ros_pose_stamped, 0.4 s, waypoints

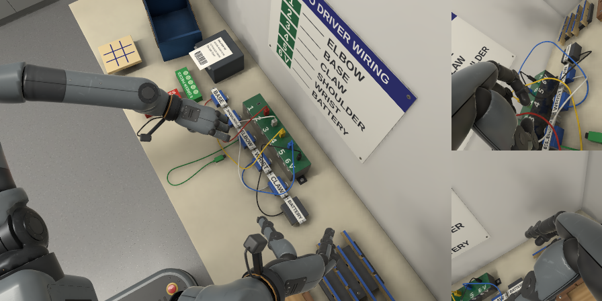R 524 -4 325, 35 65 -68, 74 -64 -23, 96, tips 17 -13 122, 29 106 124, 6 107 125, -18 107 121. L 528 323 118, 45 -12 -88, -56 73 -39, 7, tips 17 -30 107, 25 -63 109, 6 -43 74, -13 -40 66. Camera 399 -62 949, 13 37 -92, 88 -47 -6
right_pose: {position: {x: 0.5235, y: -0.0037, z: 0.3249}, orientation: {x: -0.850, y: -0.339, z: -0.309, w: 0.258}}
right_gripper: {position: 0.0960}
right_thumb: {thumb_x: 0.0168, thumb_y: -0.0127, thumb_z: 0.1219}
right_index: {index_x: 0.0291, index_y: 0.1059, index_z: 0.1235}
right_middle: {middle_x: 0.0056, middle_y: 0.1070, middle_z: 0.1246}
right_ring: {ring_x: -0.0180, ring_y: 0.1068, ring_z: 0.1211}
left_pose: {position: {x: 0.5282, y: 0.3230, z: 0.1177}, orientation: {x: -0.337, y: 0.910, z: -0.139, w: 0.197}}
left_gripper: {position: 0.0070}
left_thumb: {thumb_x: 0.0170, thumb_y: -0.0297, thumb_z: 0.1072}
left_index: {index_x: 0.0254, index_y: -0.0630, index_z: 0.1093}
left_middle: {middle_x: 0.0056, middle_y: -0.0433, middle_z: 0.0744}
left_ring: {ring_x: -0.0131, ring_y: -0.0404, ring_z: 0.0664}

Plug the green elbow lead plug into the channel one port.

right_pose: {position: {x: 0.5234, y: -0.0034, z: 0.3251}, orientation: {x: -0.850, y: -0.339, z: -0.309, w: 0.258}}
left_pose: {position: {x: 0.4988, y: 0.3104, z: 0.0577}, orientation: {x: -0.139, y: 0.924, z: -0.104, w: 0.342}}
left_gripper: {position: 0.0068}
left_thumb: {thumb_x: 0.0171, thumb_y: -0.0302, thumb_z: 0.1073}
left_index: {index_x: 0.0253, index_y: -0.0631, index_z: 0.1093}
left_middle: {middle_x: 0.0056, middle_y: -0.0433, middle_z: 0.0745}
left_ring: {ring_x: -0.0132, ring_y: -0.0404, ring_z: 0.0665}
